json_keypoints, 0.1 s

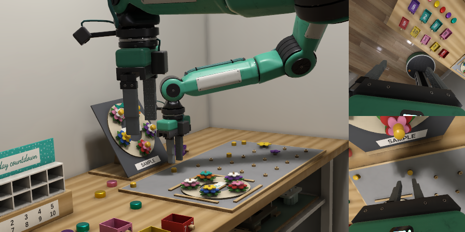R 552 -333 59, -1 0 -100, -42 -91 0, 29. L 467 362 310, 0 0 -100, 0 -100 0, 110. Base. Camera 236 1246 483, 19 -96 -18, -98 -19 -4
{"right": {"points": [553.1, -332.6, 178.7, 562.5, -310.7, 58.6, 542.3, -355.0, 58.8]}, "left": {"points": [467.0, 362.5, 430.3, 466.8, 297.4, 310.4, 466.8, 427.4, 310.2]}, "base": [0.0, 0.0, 0.000]}

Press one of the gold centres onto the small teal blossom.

{"right": {"points": [561.3, -350.5, 168.7, 571.3, -328.9, 48.6, 551.0, -373.1, 48.9]}, "left": {"points": [467.1, 362.5, 430.2, 466.9, 297.4, 310.2, 466.9, 427.4, 310.1]}, "base": [0.1, 0.1, 0.000]}
